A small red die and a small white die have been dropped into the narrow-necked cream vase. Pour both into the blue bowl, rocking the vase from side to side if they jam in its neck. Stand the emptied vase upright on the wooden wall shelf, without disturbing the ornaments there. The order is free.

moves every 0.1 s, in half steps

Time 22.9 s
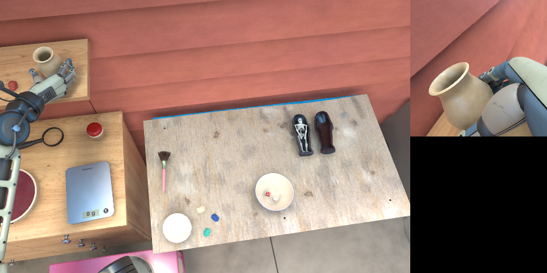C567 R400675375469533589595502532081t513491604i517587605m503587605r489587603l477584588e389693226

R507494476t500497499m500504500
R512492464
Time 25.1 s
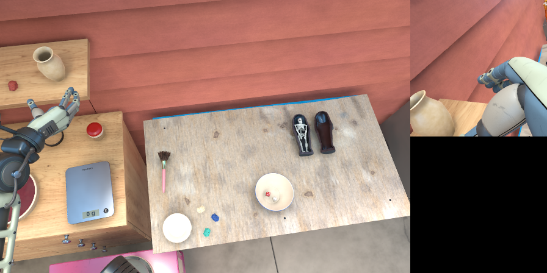C567 R409668349469533589595502532081t513490603i517586605m503590605r489589603l477585587e393698204

hold
hold
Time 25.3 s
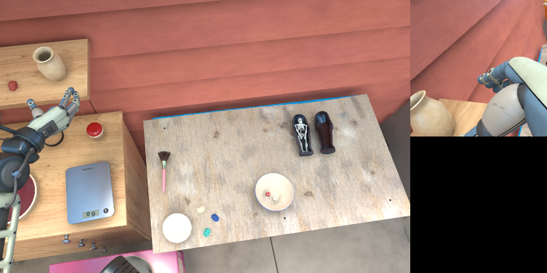C567 R409668349469533589595502532081t513490603i517586605m503590605r489589603l477585587e393698204

hold
hold
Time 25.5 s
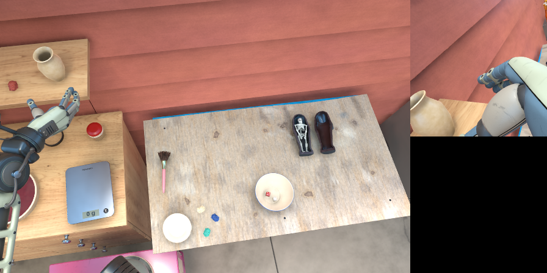C567 R409668349469533589595502532081t513490603i517586605m503590605r489589603l477585587e393698204

done
